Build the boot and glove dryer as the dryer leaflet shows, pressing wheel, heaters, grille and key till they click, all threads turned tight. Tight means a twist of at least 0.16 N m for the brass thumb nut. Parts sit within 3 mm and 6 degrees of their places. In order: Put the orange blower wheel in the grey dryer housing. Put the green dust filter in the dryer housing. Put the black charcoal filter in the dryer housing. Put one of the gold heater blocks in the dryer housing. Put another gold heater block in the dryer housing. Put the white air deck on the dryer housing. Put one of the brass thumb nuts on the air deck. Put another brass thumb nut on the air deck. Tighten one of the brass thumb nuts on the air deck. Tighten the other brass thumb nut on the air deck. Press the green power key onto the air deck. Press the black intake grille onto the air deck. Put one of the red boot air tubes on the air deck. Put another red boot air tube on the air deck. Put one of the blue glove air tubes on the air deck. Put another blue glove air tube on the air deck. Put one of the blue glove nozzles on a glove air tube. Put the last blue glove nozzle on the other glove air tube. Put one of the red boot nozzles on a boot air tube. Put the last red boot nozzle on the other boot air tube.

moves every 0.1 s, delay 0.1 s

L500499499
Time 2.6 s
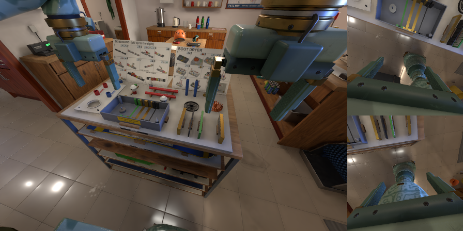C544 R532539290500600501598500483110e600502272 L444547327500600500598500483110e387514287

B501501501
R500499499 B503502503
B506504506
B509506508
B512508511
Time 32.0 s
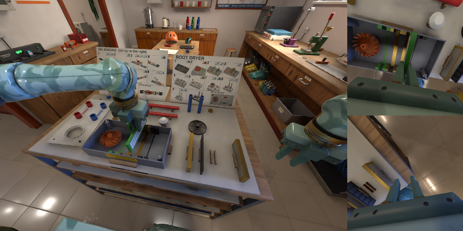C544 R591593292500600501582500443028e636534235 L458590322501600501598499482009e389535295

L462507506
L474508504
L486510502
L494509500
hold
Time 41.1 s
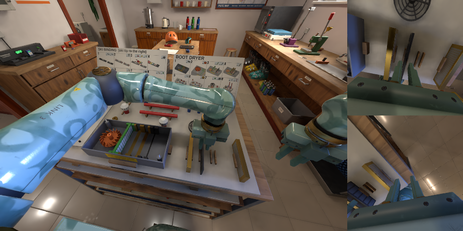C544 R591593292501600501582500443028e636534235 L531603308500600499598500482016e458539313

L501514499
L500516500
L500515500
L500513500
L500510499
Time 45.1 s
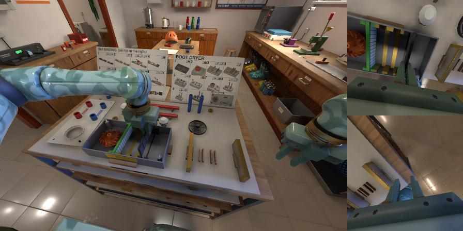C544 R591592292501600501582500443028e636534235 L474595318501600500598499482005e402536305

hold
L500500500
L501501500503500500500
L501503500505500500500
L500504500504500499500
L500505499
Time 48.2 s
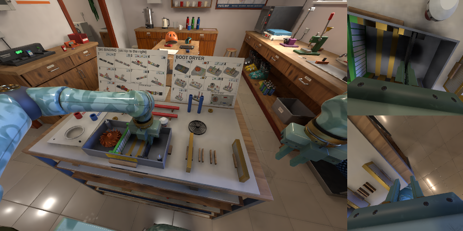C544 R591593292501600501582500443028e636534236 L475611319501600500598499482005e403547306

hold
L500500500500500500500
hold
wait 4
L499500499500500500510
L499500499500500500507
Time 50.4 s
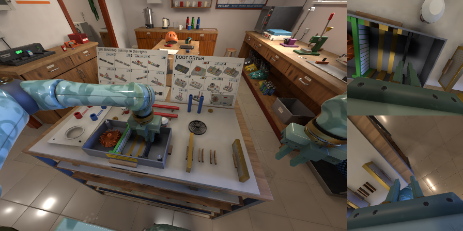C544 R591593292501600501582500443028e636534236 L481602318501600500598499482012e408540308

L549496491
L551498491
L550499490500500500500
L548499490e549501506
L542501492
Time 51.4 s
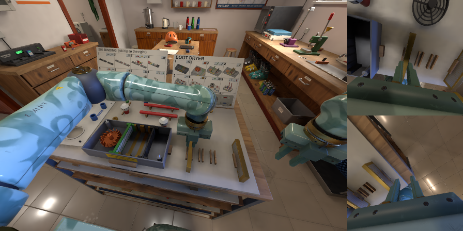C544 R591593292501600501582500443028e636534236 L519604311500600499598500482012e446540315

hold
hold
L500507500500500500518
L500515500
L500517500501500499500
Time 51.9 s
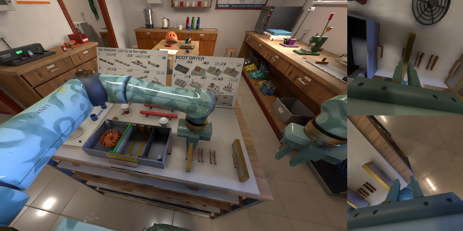C544 R591593292501600501582500443028e636534236 L519607311500600499598500482030e446543315

L500516499
L500513499
L500510500
L500506500
hold
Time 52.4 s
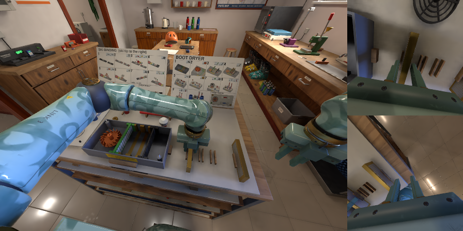C544 R591593292501600501582500443028e636534235 L519614311501600500598499482030e446547315

hold
hold
L500499499500500500470
hold
hold
hold
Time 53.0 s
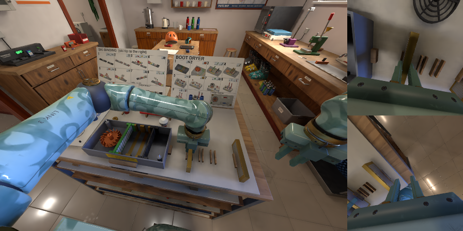C544 R591593292501600501582500443028e636534236 L519614311501600500598499482015e446547315

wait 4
L500496500
L500489500
L500480500
L500470499
L498461500e498476500
L496453501e495471499
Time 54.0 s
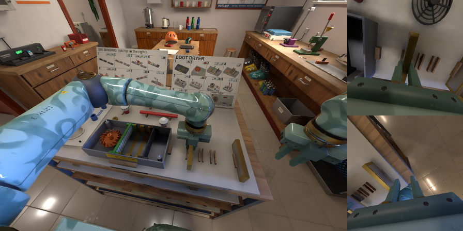C544 R591593292501600501582500443028e636534235 L519603311501600500598499482015e445539315

L485457503
L469468505
L456482507
L450496509
L449503509e450507492
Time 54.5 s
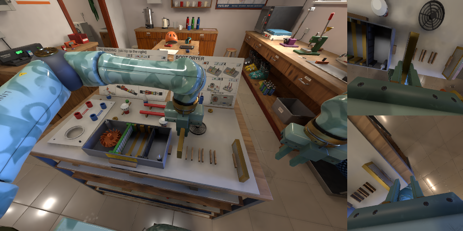C544 R591593292501600501582500443028e636534235 L504587314501600501598499482015e427529313

L448506509e452511489
L448506509
L448506508
L448506508
L449507508
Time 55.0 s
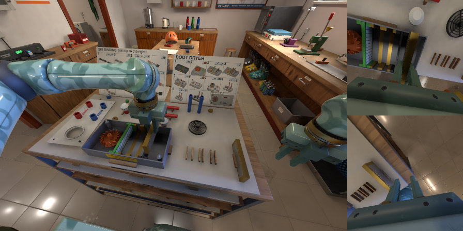C544 R591593292501600501582500443028e636534235 L473590319502600501598499482015e401534304

L454507508
L462508506
L474509504
L486510502500500501500
L494509500
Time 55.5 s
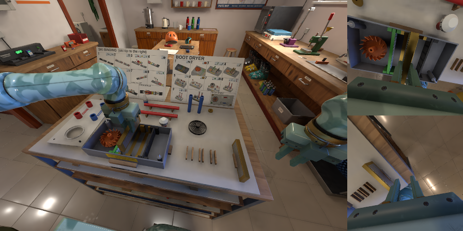C544 R591593292501600501582500443028e636534235 L456595322501600500598499482015e388539294

hold
hold
L500499500
hold
L500500500502500500500
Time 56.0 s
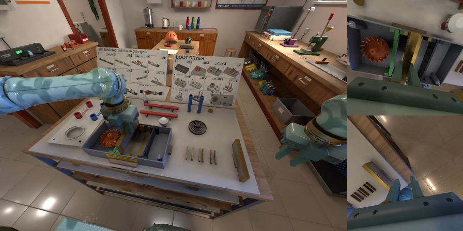C544 R591593292501600501582500443028e636534235 L455596322501600501598499482015e387539294

L500502500505500499500
L500503500505500499500
L500503499
L500504499
L500503498
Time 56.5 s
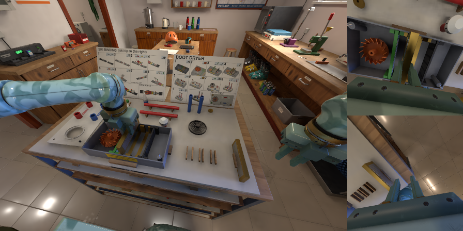C544 R591593292501600501582500443028e636534235 L455598322501600506598500482015e386541293

L500503498499500500500
L500504499498500500500
L500504500497500500500
L500504501
L500504500498500501500
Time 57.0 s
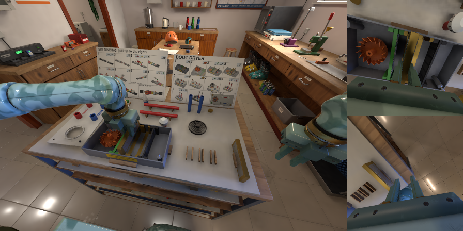C544 R591593292501600501582500443028e636534235 L455601322501600503598499482015e387542294

L500504500498500501500
L500505500499500500500
L500505500
L499504500
L500504499
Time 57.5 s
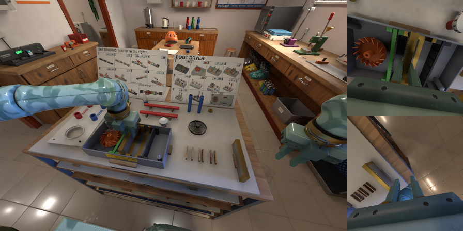C544 R591593292501600501582500443028e636534235 L455604323501600501598499482015e387543294

L500505499
L500505500
L500504500
L500504499
L500505499
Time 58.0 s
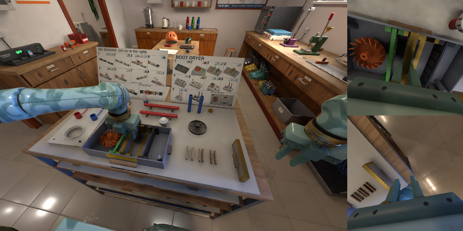C544 R591593292501600501582500443028e636534235 L455607323501600501598499482015e388545294

L500505500
L500504500
L500504499
L500505499
L500505500
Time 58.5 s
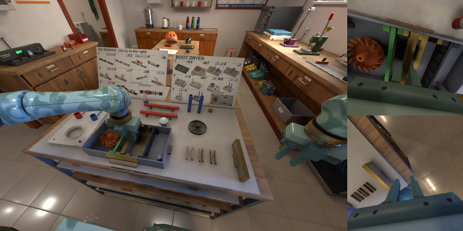C544 R591593292501600501582500443028e636534235 L455610323501600501598499482015e388546294

L500504500
L500504499
L500504500
L500499500
hold
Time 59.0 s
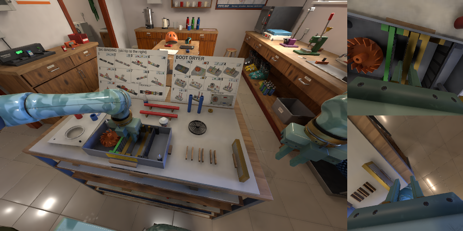C544 R591593292501600501582500443028e636534236 L455611323501600501598499482015e388547295

hold
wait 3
L500502500
L500505500
L499507500
L499510500
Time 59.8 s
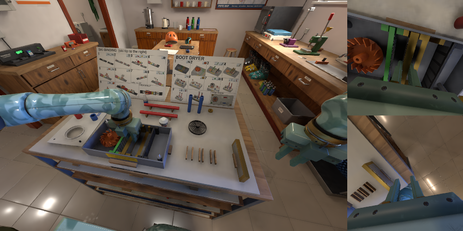C544 R591593293501600501582500443028e636534236 L455612323501600501598499482015e388547295

L499511500
L499512500
L500512500
hold
L500509500
L500506500
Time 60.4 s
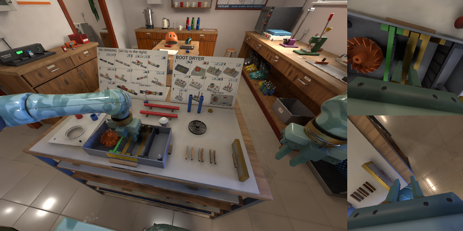C544 R591593293501600501582500443028e636534236 L455612323501600501598499482015e388547295

L500504500
L500502500
hold
L500501500
hold
hold
L500500500
L500499500
L500498500
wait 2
R494502502500497500503 L500499500500500500510
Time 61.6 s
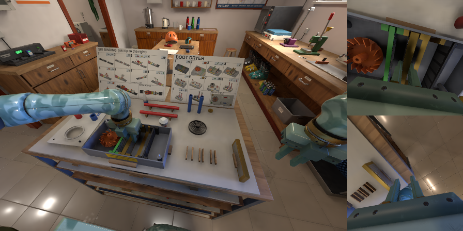C544 R591593292501600501582500443028e636534235 L455612322501600501598499482015e388547294

R487504506500493500500 L500499500500500500507
R480506510500489500500
R473509513500486500500
R467511516500483501500
R465513517500481501500 L500499500
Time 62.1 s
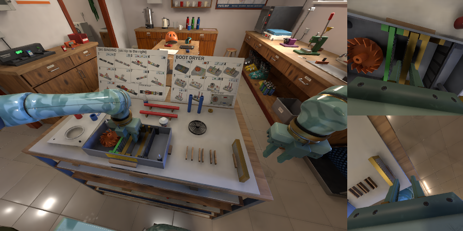C544 R580596298501600500592499460031e631534249 L455611323501600501598499482022e388547294

R470513514501484500500 L500492500
R478512510501488500500 L499483500
R487511506501492501500 L495476503
R494510503 L488473509
R498506500 L475478520
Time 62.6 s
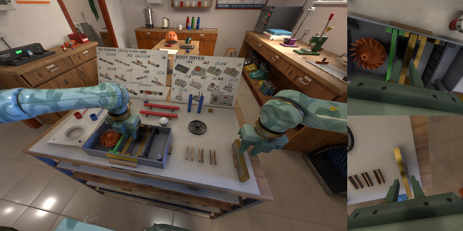C544 R568603304500600501599500483031e625536261 L454603324501600501598499482022e386542293

R500502499500500500500 L464486529499500500500
L459491533
L458492534
L458492534
R500499500 L458492534
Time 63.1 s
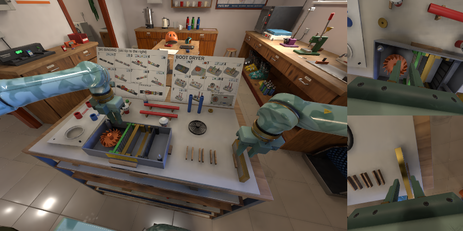C544 R568604304500600501599500483031e625536261 L433596341502600500598499482022e382541288

R500499500 L458493534
L460495533
L465503529
L473512523
L485516513
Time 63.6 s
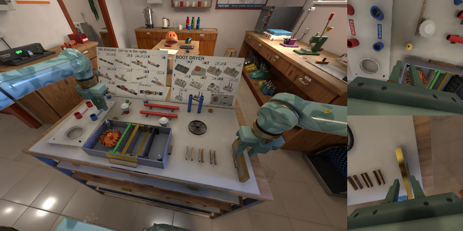C544 R568604304500600501599500483031e625536261 L412595359502600500598498482022e384543291

L495515504
L500509500
hold
hold
hold
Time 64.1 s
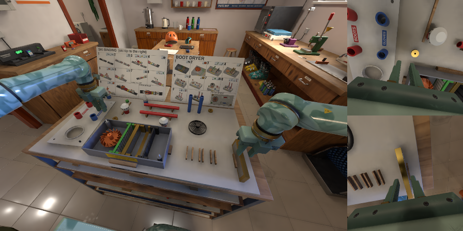C544 R568604304500600501599500483031e625536261 L410600361501600501598499482022e385544292

hold
hold
R500500499 L501500499
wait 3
R501506500
R501514500
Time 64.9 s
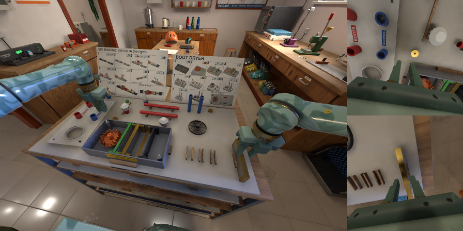C544 R568605304500600501599500483031e625537261 L410600361501600501598499482022e385544291

R500516500
R500515500
R500513500
R500510499
R500505500
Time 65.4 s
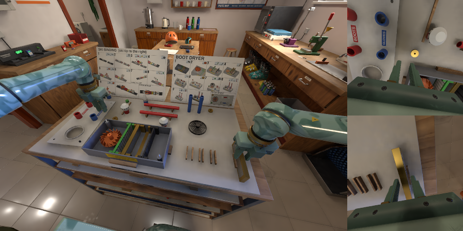C544 R568613304500600501599500483031e624540262 L410600361501600501598499482022e385544291

hold
hold
hold
R500500499500500500469
hold
hold
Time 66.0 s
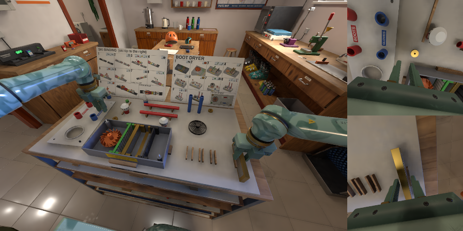C544 R568614304500600501599500483015e624541262 L410600361501600501598499482022e385544291

hold
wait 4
R500496499 L500496499
R500489499 L499490499
R497481499 L499484499
R493474498 L499479499
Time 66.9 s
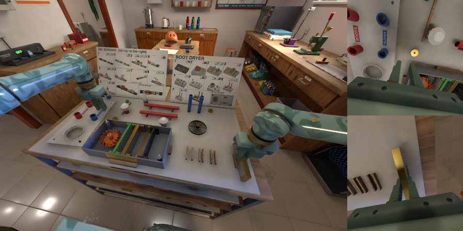C544 R567610304500600501599500483015e624539261 L410597360501600501598499482022e384543291

R485469496 L500483500
R473467494 L500495500
R468470493 L500502499
R469475493
R477485494
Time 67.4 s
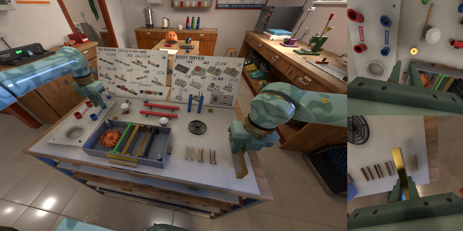C544 R554594301500600501598500483015e619531268 L410593360501600501598499482022e385542291

R487498496
R494504498 L500500500500501501500
R498502499 L500500500
L500499500500500500500
L500499499
hold
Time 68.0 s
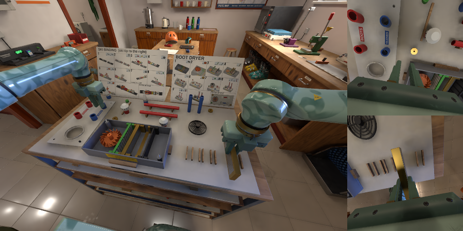C544 R550594300500600501599500483015e616531271 L410593361500600501598500481022e385542292

B501503505
B505512519
B510523537
B513531550
B513534554
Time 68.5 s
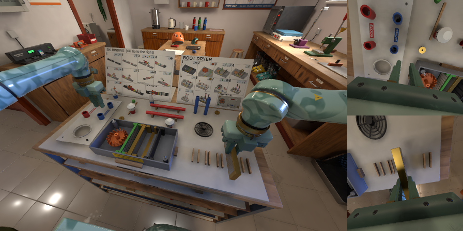C544 R550594300499600501599501483015e612531275 L409593360500600501598500481022e380542290

B512531550
B509523537
B505512519
hold
hold
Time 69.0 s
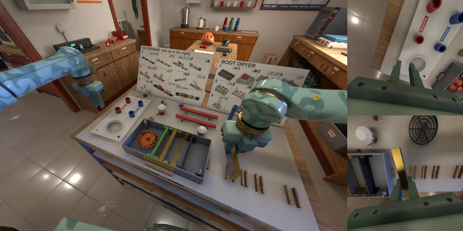C544 R550594300500600501599500483015e617531270 L410594360501600500598499481022e386542291

hold
hold
hold
hold
hold
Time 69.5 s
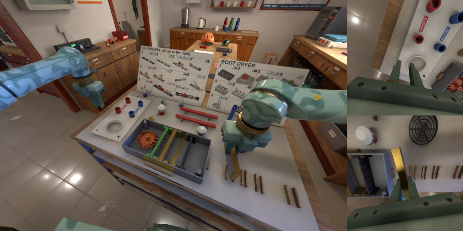C544 R550594300500600501599500483015e616531270 L410593360500600500598500481022e385542291

R499493500
R495487501500501500500
R484488504500502500500
R472491507500504500500
R461494511500505500500
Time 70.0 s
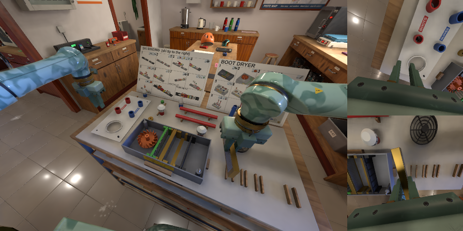C544 R545590301500600501598500480015e610528276 L410593360500600501598500481022e384542292

R454497514500506500500
R452499514500507500500
R451499514501507500500
R452501514501507501500
R454503513500506501500
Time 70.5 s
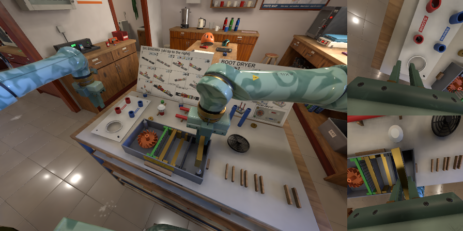C544 R519589309501600501595499468015e586529290 L410593360500600501598500481022e385542291

R464508510500505501500
R475513507501503500500
R488514504501502500500
R497512501
R500507500
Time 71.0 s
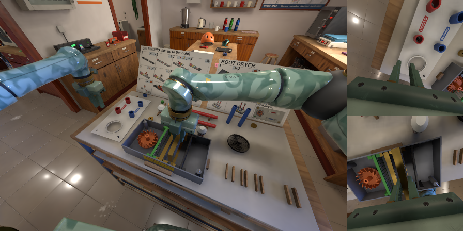C544 R505595313501600501592500462015e574533293 L410593360500600501598500481022e385542291

hold
hold
hold
R500500499501500500500
R500501499504500499500
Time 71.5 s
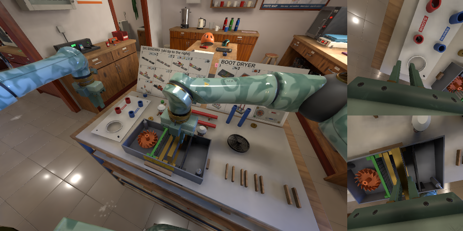C544 R505596313501600502592500462015e574533293 L410593360500600501598500481022e385542291

R499503499505500498500e497503501
R499504499
R500504499
R500503498
R500503498499500500500
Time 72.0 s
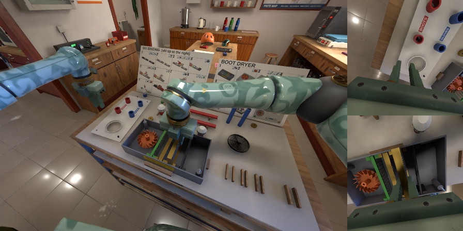C544 R505598313502600506592500462015e574535294 L410593360500600501598500481022e385542291

R500503499498499500500
R500504500498500501500
R500505500498500501500
R501504500498500501500
R501504500498500501500
